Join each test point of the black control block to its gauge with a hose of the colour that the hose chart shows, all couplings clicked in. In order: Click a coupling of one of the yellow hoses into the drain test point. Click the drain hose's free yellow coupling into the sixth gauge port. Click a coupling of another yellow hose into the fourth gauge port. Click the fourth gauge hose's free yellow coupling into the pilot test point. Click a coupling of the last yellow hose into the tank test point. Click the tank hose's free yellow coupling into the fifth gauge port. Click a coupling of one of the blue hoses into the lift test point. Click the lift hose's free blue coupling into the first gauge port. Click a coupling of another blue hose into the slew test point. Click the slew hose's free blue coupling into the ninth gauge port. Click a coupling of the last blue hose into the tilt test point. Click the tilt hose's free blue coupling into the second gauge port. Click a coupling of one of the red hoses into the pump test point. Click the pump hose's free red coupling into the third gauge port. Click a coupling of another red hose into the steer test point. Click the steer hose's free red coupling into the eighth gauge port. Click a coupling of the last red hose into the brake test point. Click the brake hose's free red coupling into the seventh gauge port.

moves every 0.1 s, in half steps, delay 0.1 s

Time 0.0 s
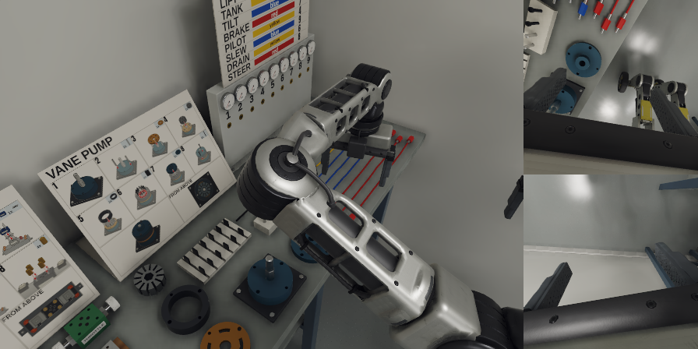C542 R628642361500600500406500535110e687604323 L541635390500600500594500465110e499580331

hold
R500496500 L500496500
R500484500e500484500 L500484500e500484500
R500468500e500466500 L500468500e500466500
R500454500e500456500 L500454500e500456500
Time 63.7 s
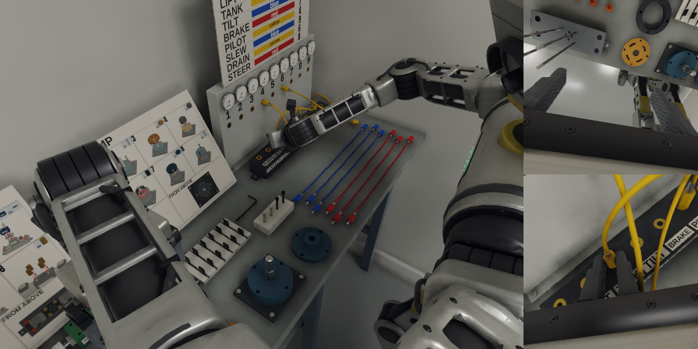C542 R503671476471563572593500538015e584611451 L456611305500600500557500582110e501556251

R500506500497500497500
R499498501500498500500
R497496500
hold
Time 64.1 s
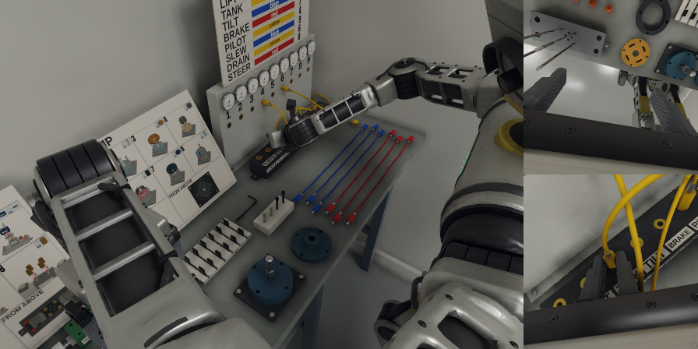C542 R503671476471563572592499538015e584610452 L455611306500600500557500582110e501556251

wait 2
R500496497500500500510
R503492492500500500507
R511478474
R518462459499500499500
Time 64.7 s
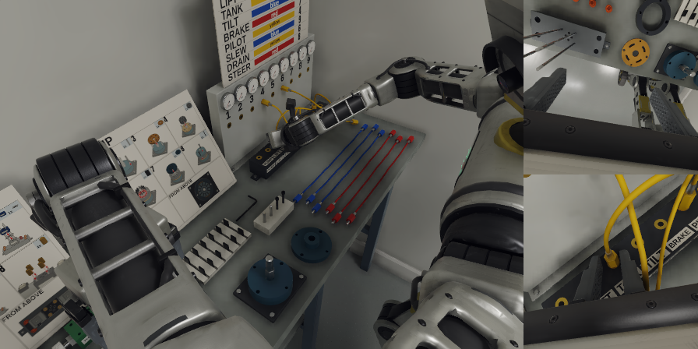C542 R503670475471563572592499538022e584610452 L455610306500600500557500582110e501556251

R524438442494500497500
R528420429490502496500e507458513
R531408426486502494500
R531404429484500493500
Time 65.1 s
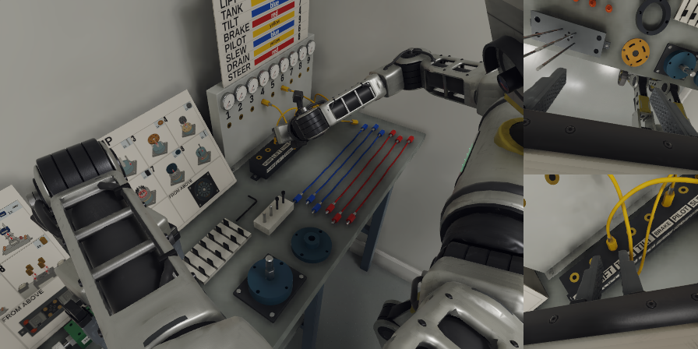C542 R508657463472566570592499538022e587604454 L455611306500600500557500582110e501556251

R532402439479502493500
R539404452473508493500
R565430486472522497500
R591464525472538506500
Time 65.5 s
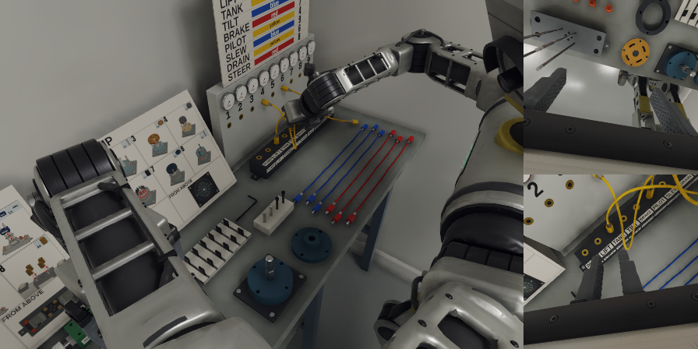C542 R515636449476577559593501536022e589595456 L455611306500600500557500582110e501556251

R602498553476548510500
R602518565482550513500
R598526569484550513500
R598528569484552510500
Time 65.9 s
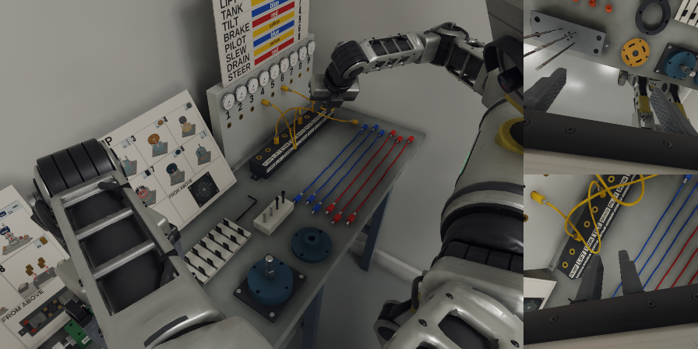C542 R536634459488586550599512504022e608594461 L455611306500600500557500582110e501556251

R598528569484552507500
R598528569484552504500
R598526569483554503500
R595526566484554501500
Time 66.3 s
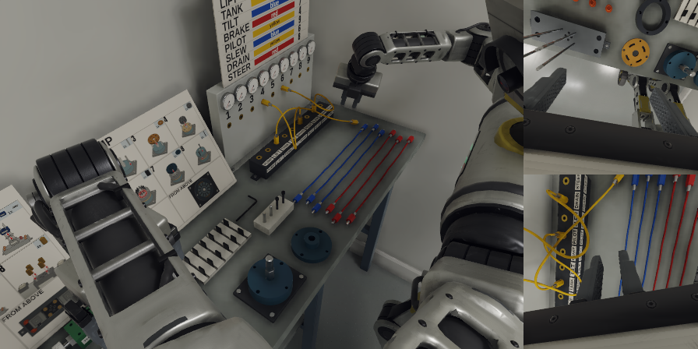C542 R557640474501591542592516464022e628595460 L455611306500600500557500582110e501556251

R594526565484552499500
R591530565484552496500
R589540563486552492500
R585556559489548492500
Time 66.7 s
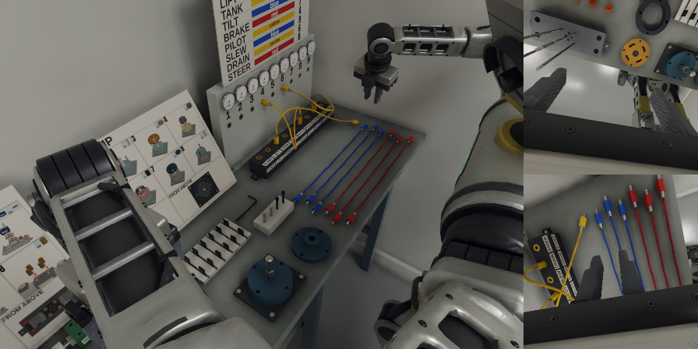C542 R578646488515595527570509429022e640594456 L455611306500600500557500582110e501556251

R568578548493538493500
R543594537494526494500e483514506
R497588534497512497500e455520514
R456566541501504499500
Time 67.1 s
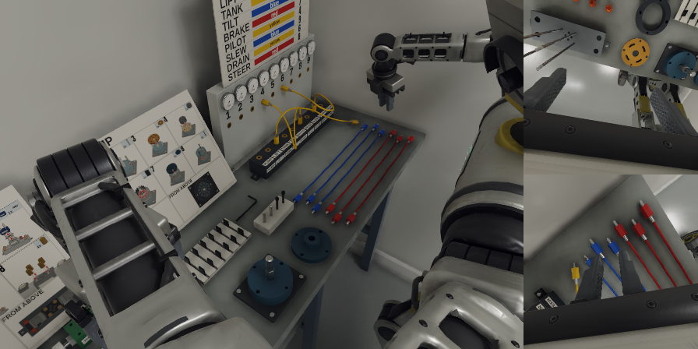C542 R593662499527595514546500411022e640596456 L455610306500600500557500582110e501556251

R435540548
R430520551
R431508553
R438506546
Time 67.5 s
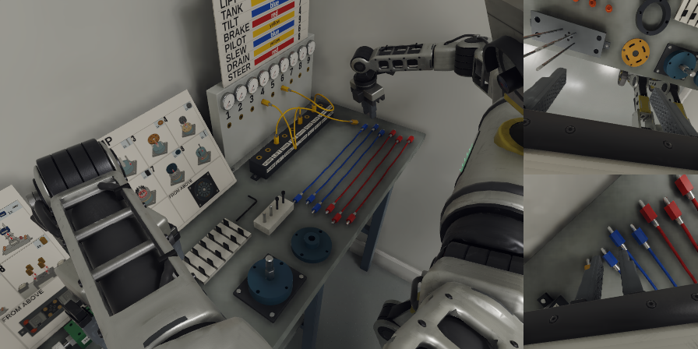C542 R581672509528595513544500410022e622602460 L455611306500600500557500582110e501556251

R462504527
R486500509
hold
hold
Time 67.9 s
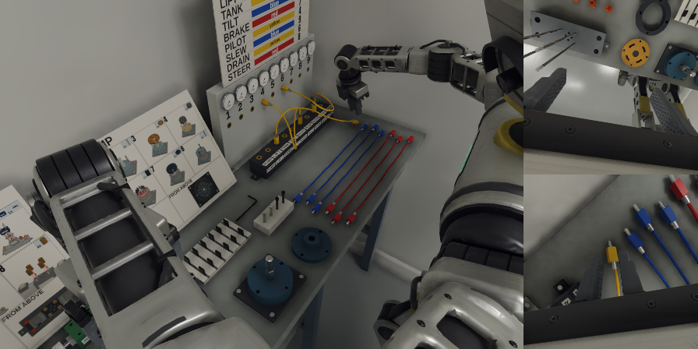C542 R573673515528595513544500410022e609605459 L455611306500600500557500582110e501556251

R497520500499498501500
R497540500
R499542499500500503500
R500532500
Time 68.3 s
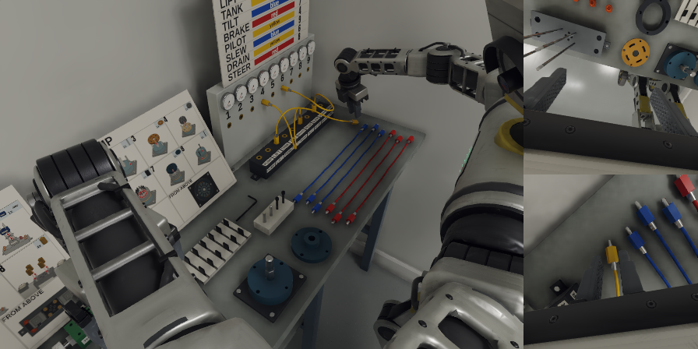C542 R573677515527595513545500411022e608607459 L455611306500600500557500582110e501556251

R500524500
R500520500
R500512500
hold
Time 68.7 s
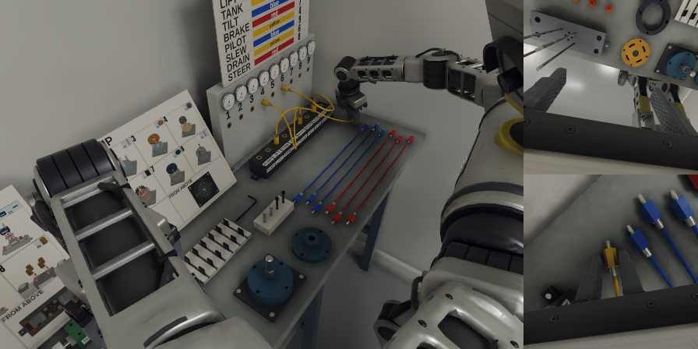C542 R573683515526596513545500411022e606609458 L455611306500600500557500582110e501556251

hold
R500500500500500500478
hold
hold
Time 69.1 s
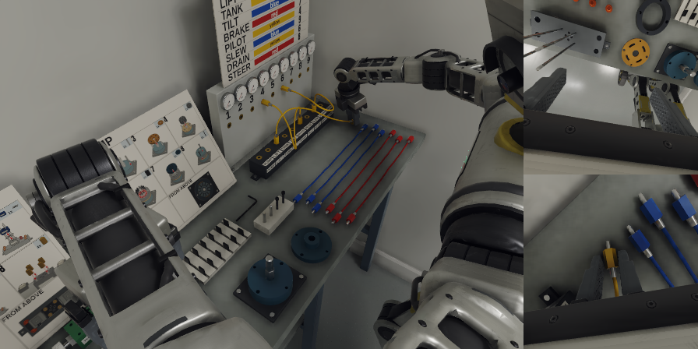C542 R573684515526596513545500411016e606610458 L455611306500600500557500582110e501556251

hold
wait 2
R504476490
R511456477
R525458452
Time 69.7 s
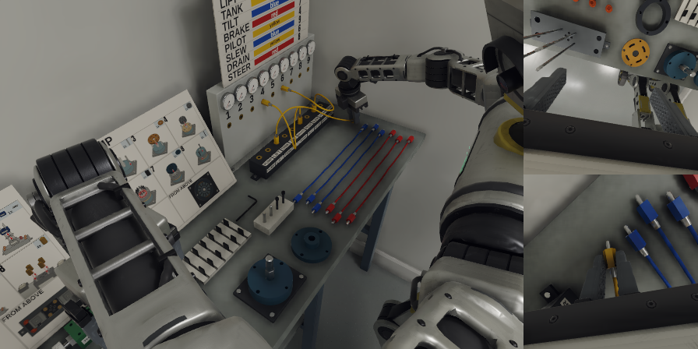C542 R573680514526596514545501411015e608609459 L455611306500600500557500582110e501556251

R535472428e586468504
R539472412497498500500e590464497
R539462404496494501500e589468490
R522440418496484504500
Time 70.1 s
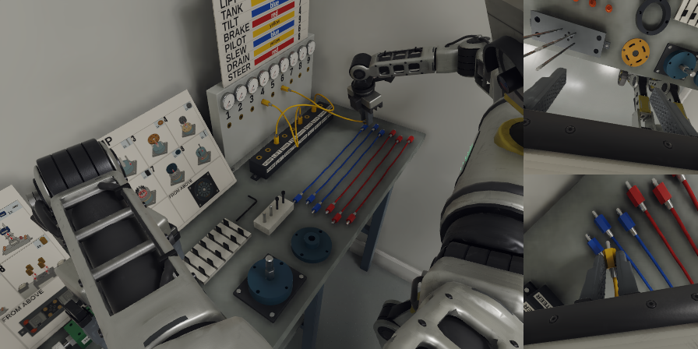C542 R581673498525596514546501411015e626602459 L455611306500600500557500582110e501556251

R496414445493470507500
R472398469492462509500
R460392483493456510500
R455394486494452511500
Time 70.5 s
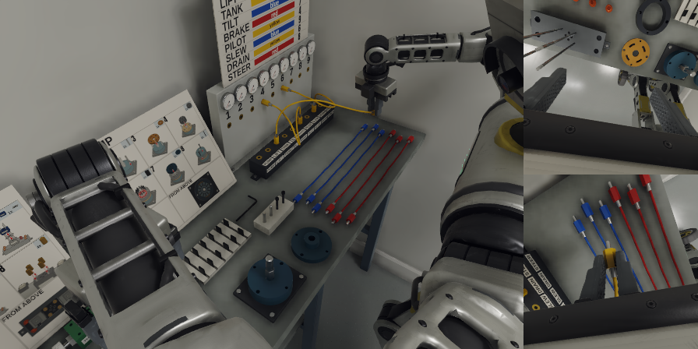C542 R579654487516598515566501424015e638596457 L455611306500600500557500582110e501556251

R450400487497450511500
R445412490500448511500
R441428495501448510500
R439450499504446507500
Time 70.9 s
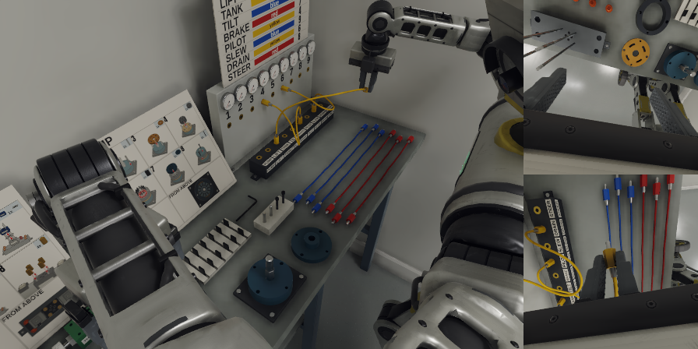C542 R567633484502599517589506455015e636592458 L455611306500600500557500582110e501556251

R435470503507446507500
R432484506510446507500
R431494505511446506500e468496507
R431498505514448506500
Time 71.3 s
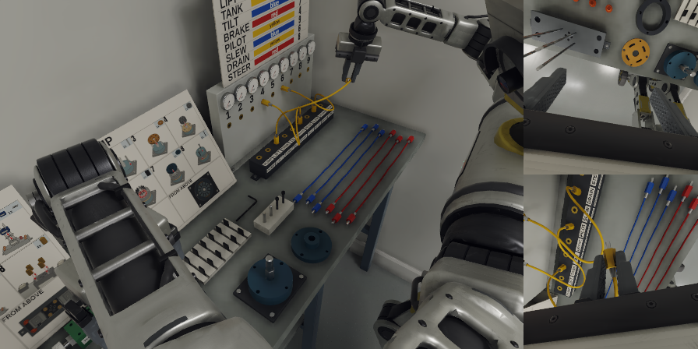C542 R553627485489597521599512495015e628592460 L455611306500600500557500582110e501556251

R432496506514448506500
R432496506516448504500
R432496506520448506500
R431502507523448506500
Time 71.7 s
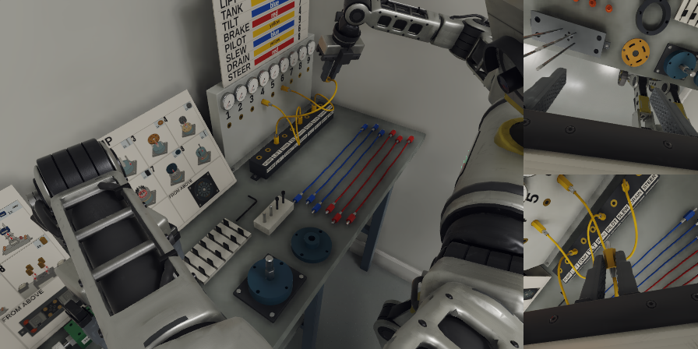C542 R538626486477594525593513535015e621592461 L455611306500600500557500582110e501556251

R431510513523450506500
R428532522525456508500
R427556531528460511500
R432574537528466511500
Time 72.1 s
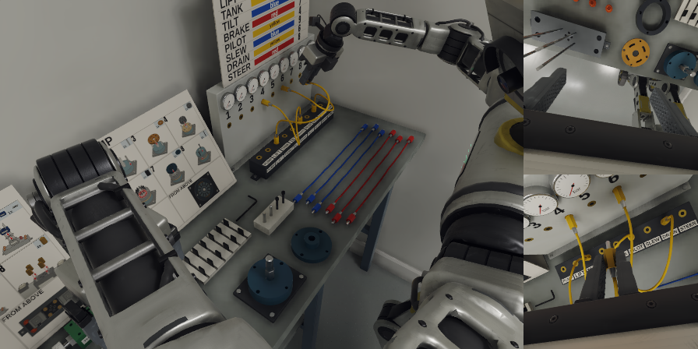C542 R522631490462587531574508567015e614594461 L455611306500600500557500582110e501556251

R441580540527474513500
R453568536520484511500e476526496
R465546530
R477522520504498501500
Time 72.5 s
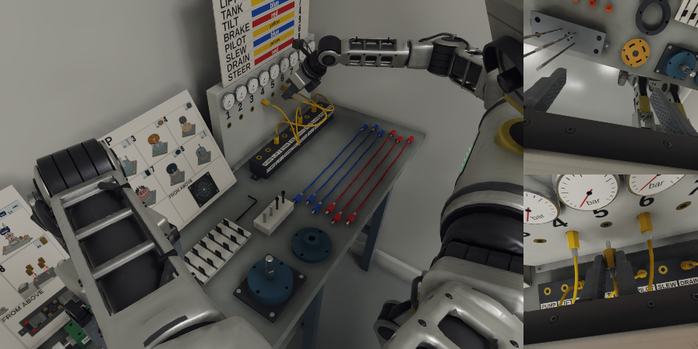C542 R510646498451578537561501579015e608601460 L455611306500600500557500582110e501556251

R490510507
hold
hold
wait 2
R496498507
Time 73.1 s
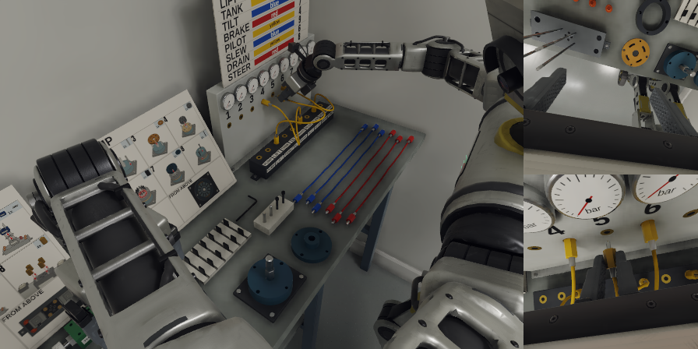C542 R508648500450578538561500580015e605602460 L455611306500600500557500582110e501556251

R490496513
R486496511
R486498509
R487496510500500503500
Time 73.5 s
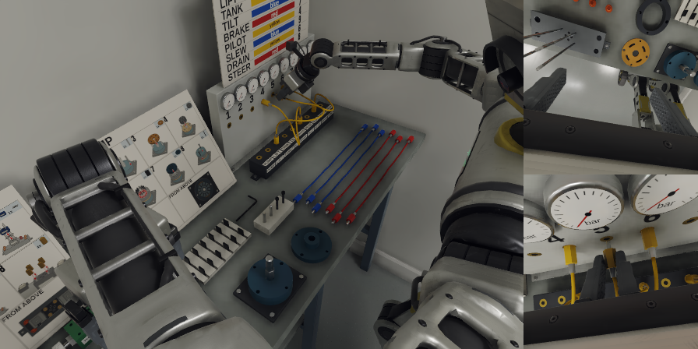C542 R507648501450578538561500580015e603602459 L455611306500600500557500582110e501556251

R486496511501502504500
R482494516504502504500
R479492518506500506500
R476490521
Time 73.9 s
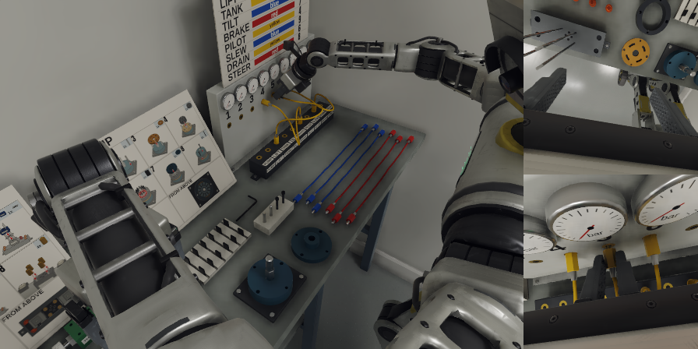C542 R505648503451578538561500579015e600602459 L455610306500600500557500582110e501556251

R470490524506500508500
hold
hold
R486492511504500507500
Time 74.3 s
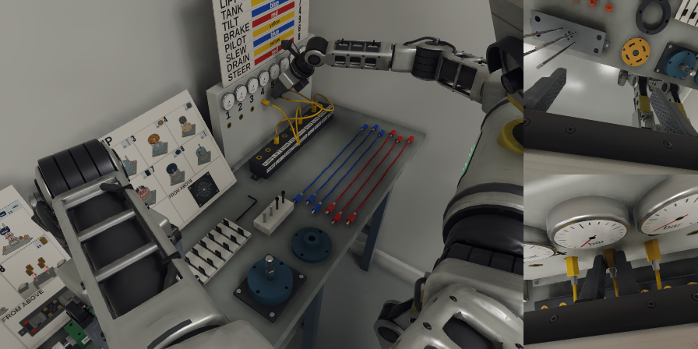C542 R504648504451579537561500579015e598603458 L456610306500600500557500582110e501556251

R494494506504500504500
R500498503503500503500
R503500500501500501500
R503500497
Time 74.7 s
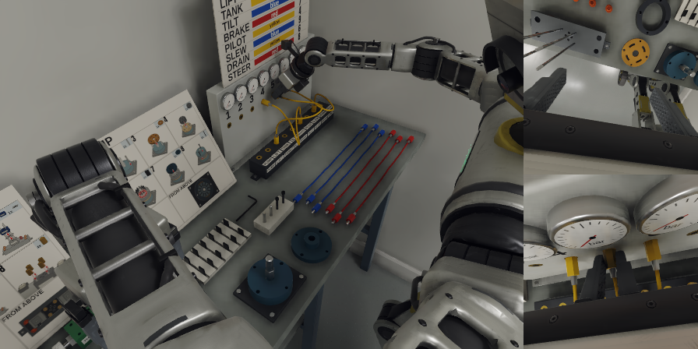C542 R504648504451579538561500579015e599602459 L455611306500600500557500582110e501556251

hold
R504500499 L500500500
hold
R504500499
R504498499500500500510
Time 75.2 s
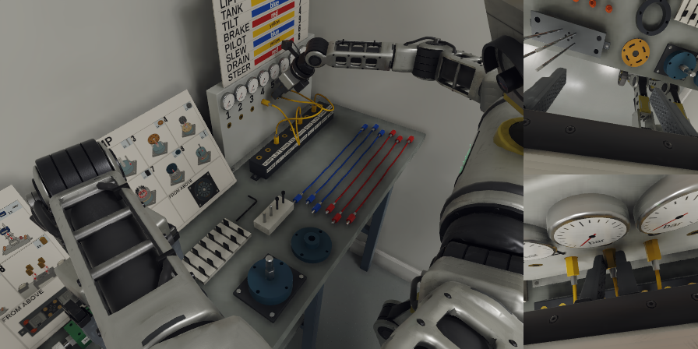C542 R504648504450578538561500580015e599603459 L455611306500600500557500582110e501556251

R504496499500502500507
R507490496
R514476489
R525458480496502501500
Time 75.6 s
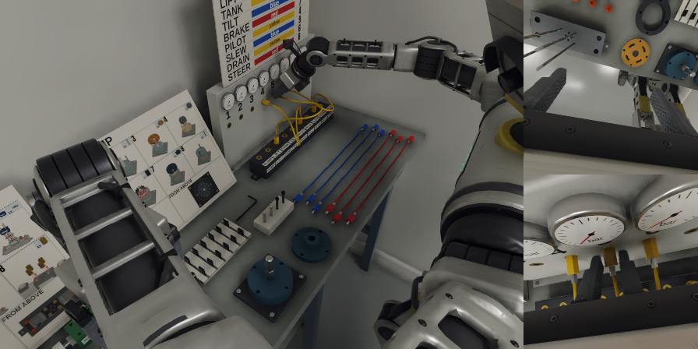C542 R505647503450578538561500579022e600602459 L455611306500600500557500582110e501556251

R542436466482510504500
R552422450468518507500
R551426432456526507500
R543444411451530507500e538474504
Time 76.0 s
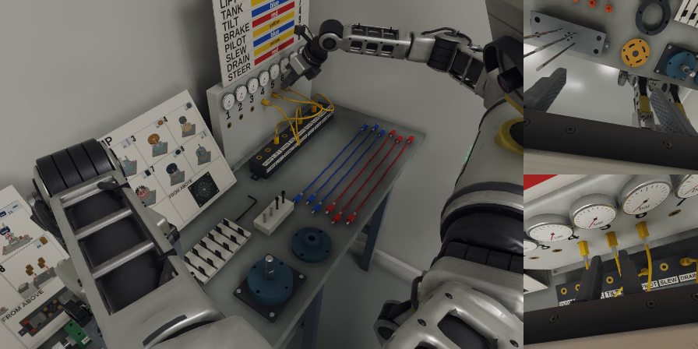C542 R513634496450581532567512574022e610598461 L455611306500600500557500582110e501556251

R528468392449532506500
R518490383452532503500
R511500378453530502500
R511504378455528500500
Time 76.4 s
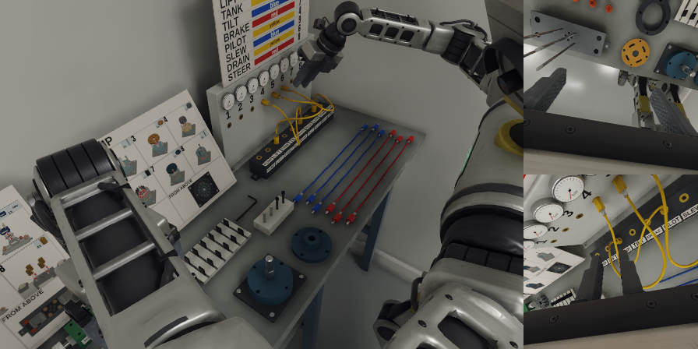C542 R520626474451586514580537547022e616595461 L455611306500600500557500582110e501556251

R511506378455528497500
R508506378456530496500
R507508377455530495500
R509512380453530493500
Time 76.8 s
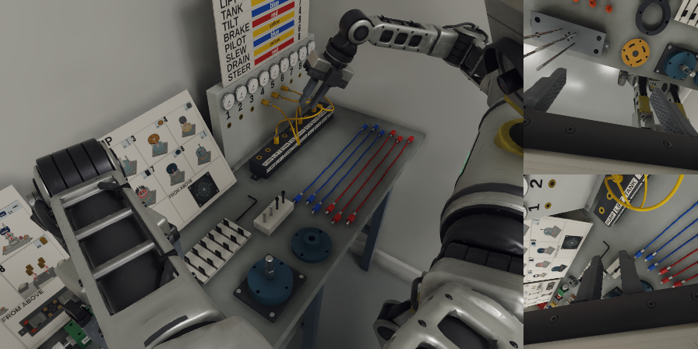C542 R522627448453588496587547515022e617596461 L455611306500600500557500582110e501556251

R509530391452532489500e490512499
R508554404450534487500
R505580429449534486500
R503602455449532483500
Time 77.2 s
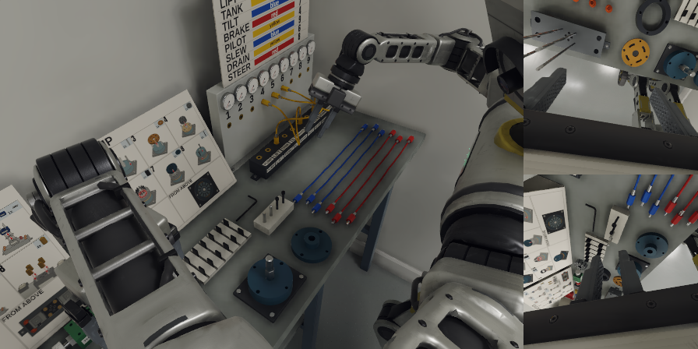C542 R524633424456586476589539477022e615600461 L455611306500600500557500582110e501556251

R500614477453530482500
R499618493460528483500 L500500500
R490610507466522483500
R476598518472518486500
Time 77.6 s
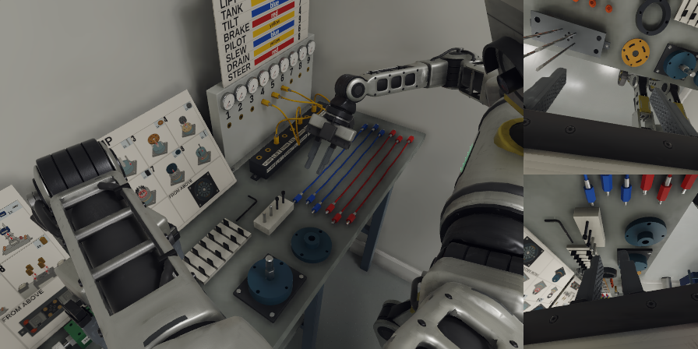C542 R524657418459580456584515447022e617611458 L455611306500600500557500582110e501556251

R462568530483512492500
R459540533493506496500e458516492
R473516521
R490504507
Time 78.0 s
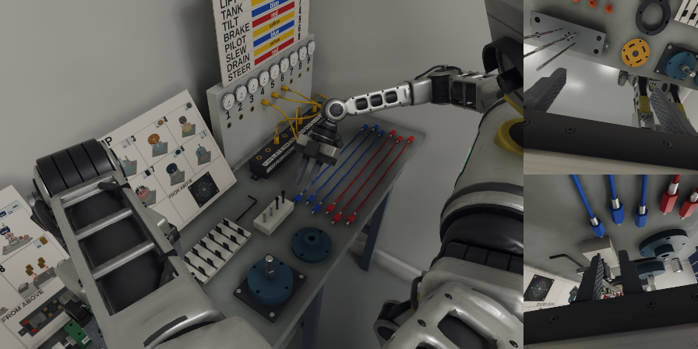C542 R517673423460576449579500438022e610619455 L455611306500600500557500582110e501556251

hold
hold
R500522503
R500544503501498499500
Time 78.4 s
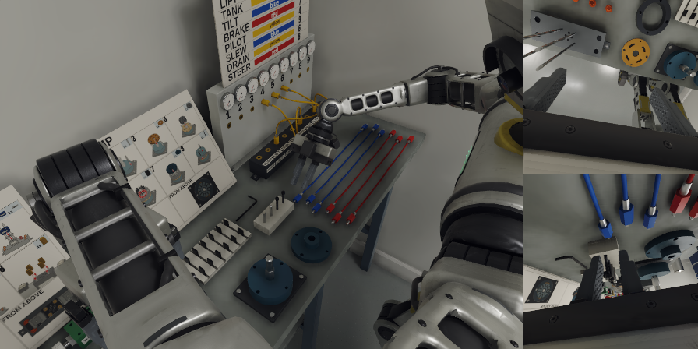C542 R515674424460576449579500438022e608619455 L455611306500600500557500582110e501556251

R501546501501498499500
R501534501
R500526500
R500520500
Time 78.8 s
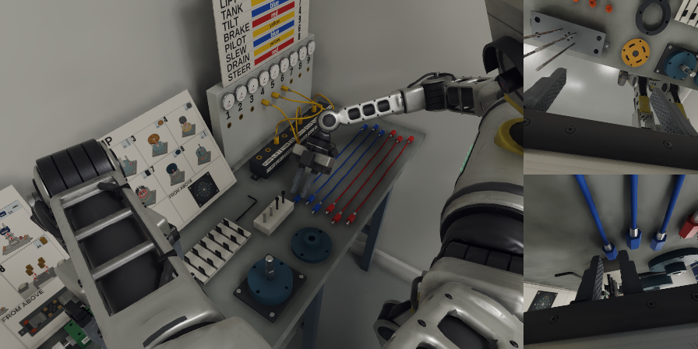C542 R516683425461577449579500439022e607622453 L455611306500600500557500582110e501556251

R500512500
hold
hold
hold
R500500500500500500478
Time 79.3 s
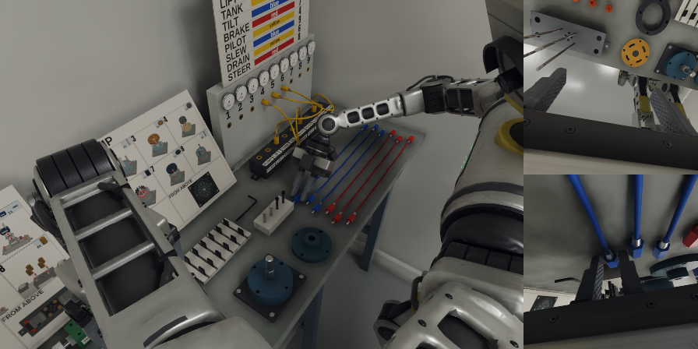C542 R516685424461577449579500439022e607624453 L455611306500600500557500582110e501556251

hold
hold
hold
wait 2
R507470496
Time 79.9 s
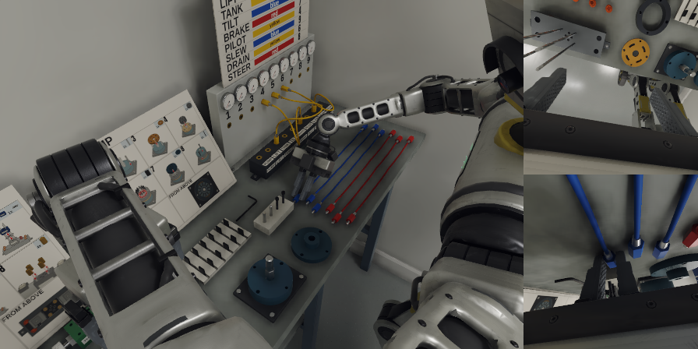C542 R516685424461577449579500439015e607624453 L455611306500600500557500582110e501556251

R516440490504498501500
R531426486520490506500
R544430487537482508500
R537448506548476511500
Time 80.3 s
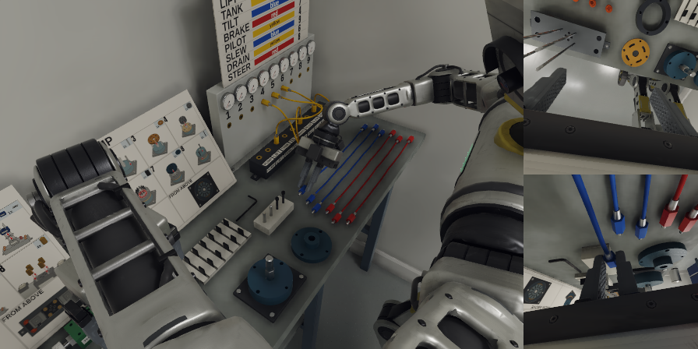C542 R521673422461580455582509443015e611618456 L455611306500600500557500582110e501556251

R523470523552470510500
R509484534555468507500
R502490538557466505500e484474507 L500500500
R496492538557466503500e477478506
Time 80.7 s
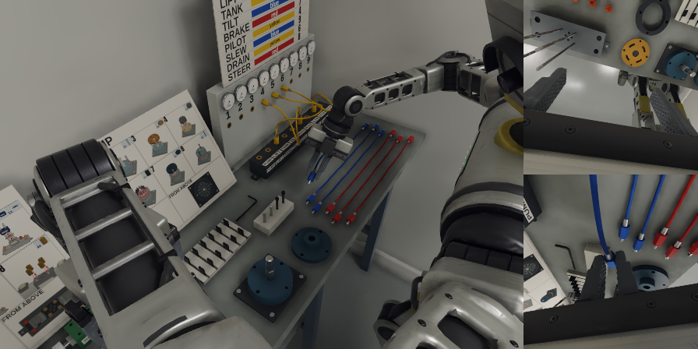C542 R525666427462591482590532471015e615611458 L455611306500600500557500582110e501556251

R490492541557466500500e475488503
R483496542555466498500
R479496544555466498500
R469496545557466497500
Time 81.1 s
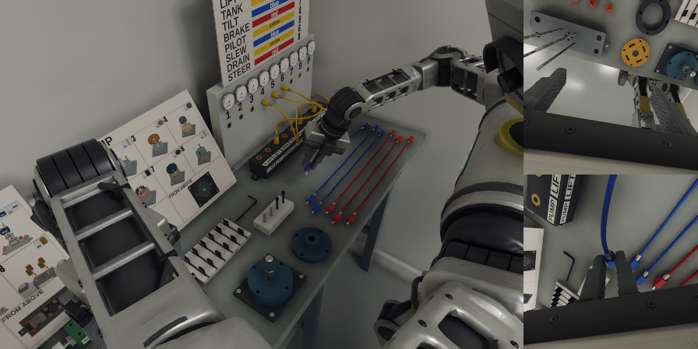C542 R522665436463592511593536511015e609607459 L455611306500600500557500582110e501556251

R461496545557468494500
R454498547557468494500
R449498548555470493500
R446498554552474493500
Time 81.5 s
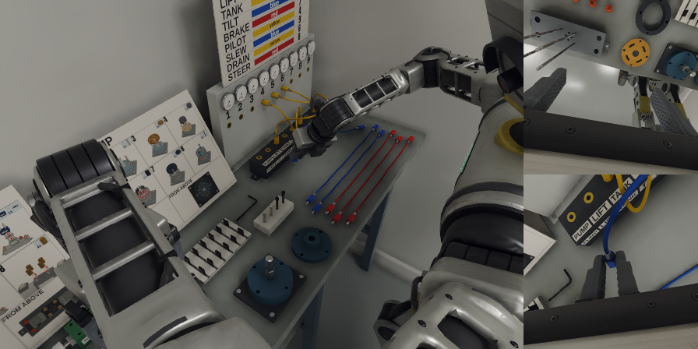C542 R513665447460583539587520546015e600607458 L455611306500600500557500582110e501556251

R442500558547480496500
R448500558534488500500
R455500554521494504500
R461502551514496506500
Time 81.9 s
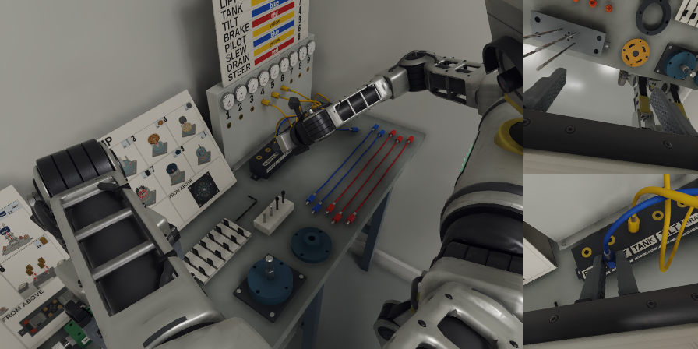C542 R502664459456569558580501560015e590607455 L455611306500600500557500582110e501556251

R468504544509498506500
R480502526504500504500
hold
hold
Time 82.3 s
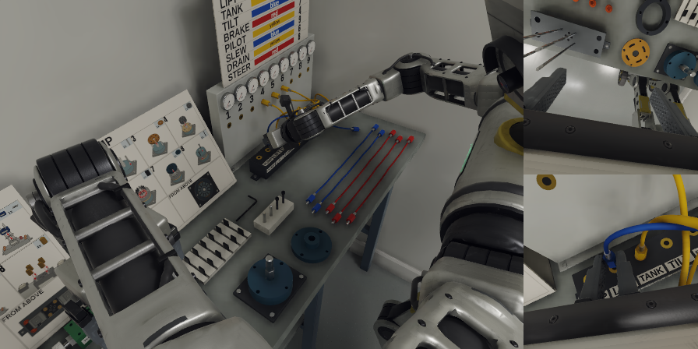C542 R496665467454564561579500561015e587608454 L455611306500600500557500582110e501556251

hold
hold
hold
hold
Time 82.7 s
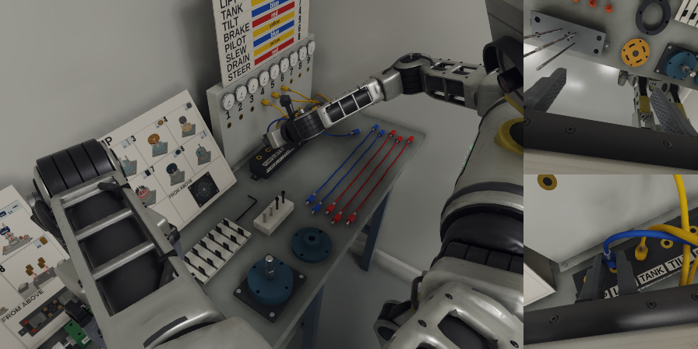C542 R496665467454564561579500561015e587608454 L455611306500600500557500582110e501556251

hold
hold
R499508501
R497518503
R499522501e490502496
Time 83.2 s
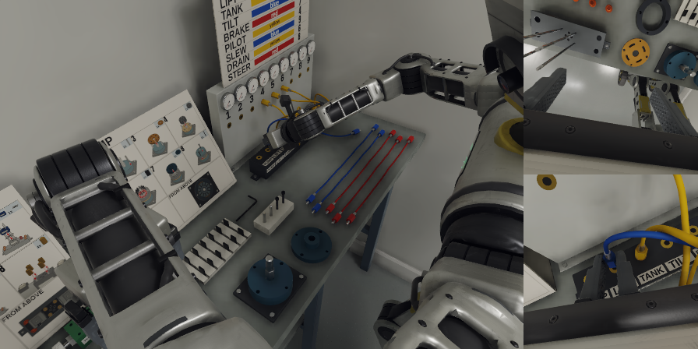C542 R496665467454564561580500561015e587609454 L455611306500600500557500582110e501556251

R501518499499500499500e496498499
R503518500e497506497
R503524500497500497500
R507534499496500496500
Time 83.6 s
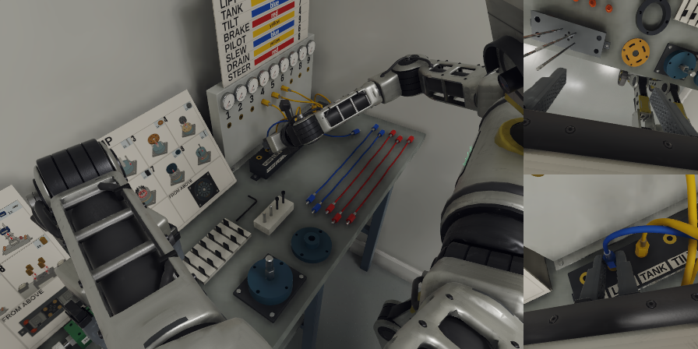C542 R496669467454564561580500561015e586609453 L455611306500600500557500582110e501556251

R508544497494500492500
R511550497493500490500
R511558497
R511558497490500490500
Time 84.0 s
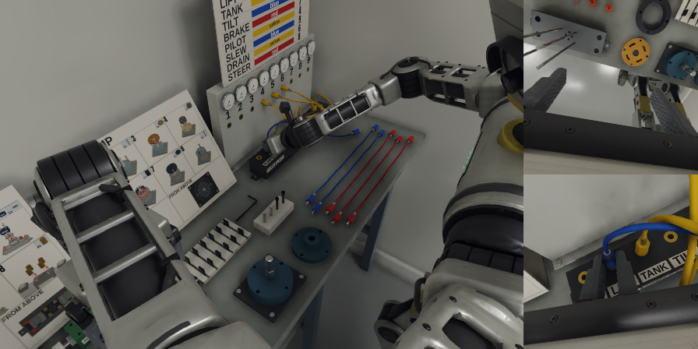C542 R496670467454564562580499561015e586610452 L456610305500600500557500582110e501556251

R511550497
R507532499493500493500
R503516500496500496500
R500504500499500499500
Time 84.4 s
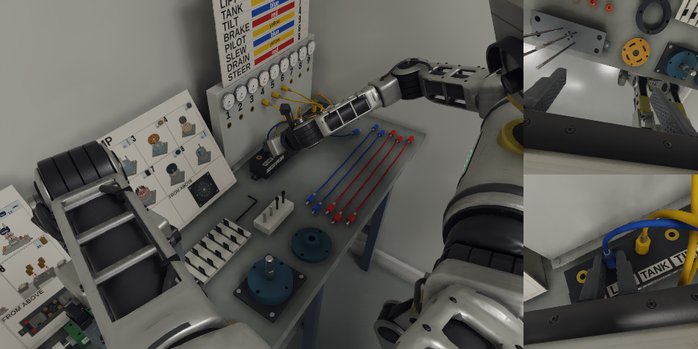C542 R496671467453564561580500561015e586611452 L456611306500600500557500582110e501556251

R499494501500500500500
R499492501
hold
hold
